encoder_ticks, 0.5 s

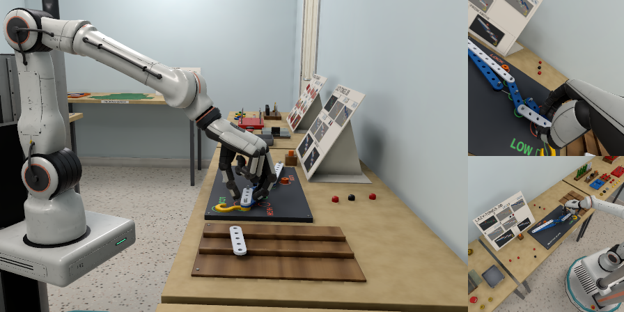R joints -11 -10 123 3 31 -23, 557 137 38, 6 2 -100, 95 31 6, 28, tips 22 41 176, 33 89 177, 9 91 177, -14 60 80, -31 59 72. Torso joints 300. Base. Camera 937 -797 372, -40 89 -24, 91 41 1
1924,1938,3452,2077,2399,1787,28,22,41,176,33,89,177,9,91,177,-14,60,80,-31,59,72,300,0,0,2048

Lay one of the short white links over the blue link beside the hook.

1974,1941,3427,2118,2442,1689,29,21,42,176,34,93,178,9,91,178,-14,57,94,-30,55,84,300,0,0,2048
